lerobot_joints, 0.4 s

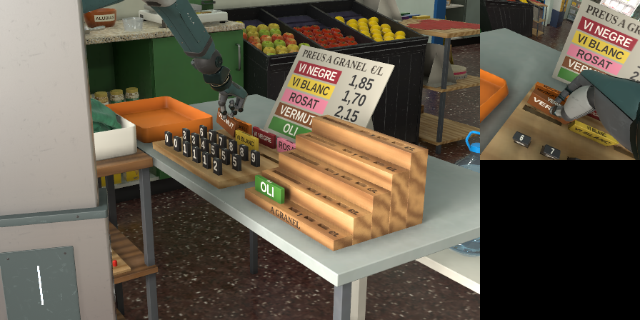R joints 46 71 68 1 36, 595 -501 872, 35 14 -92, 28 -96 -4, 1, tips 15 35 124, 16 57 125, 7 44 66. Torso joints 745. Base. Camera -1323 -152 1398, 93 -18 -33, -20 -98 -1
{"j1.pos": 45.6, "j2.pos": 70.9, "j3.pos": 67.8, "j4.pos": 0.8, "j5.pos": 35.8, "grip.pos": 1, "thumb_x.pos": 15.2, "thumb_y.pos": 34.9, "thumb_z.pos": 124.4, "index_x.pos": 15.9, "index_y.pos": 57.3, "index_z.pos": 125.4, "middle_x.pos": 6.8, "middle_y.pos": 43.6, "middle_z.pos": 66.0, "t1.pos": 745.5, "forward.pos": 0.0, "left.pos": 0.0, "turn_left.pos": 0.0}

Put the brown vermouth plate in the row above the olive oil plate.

{"j1.pos": 47.5, "j2.pos": 60.0, "j3.pos": 78.3, "j4.pos": 1.5, "j5.pos": 33.3, "grip.pos": 0, "thumb_x.pos": 16.2, "thumb_y.pos": 42.8, "thumb_z.pos": 122.3, "index_x.pos": 16.8, "index_y.pos": 49.6, "index_z.pos": 122.7, "middle_x.pos": 6.8, "middle_y.pos": 44.6, "middle_z.pos": 64.4, "t1.pos": 745.5, "forward.pos": 0.0, "left.pos": 0.0, "turn_left.pos": 0.0}
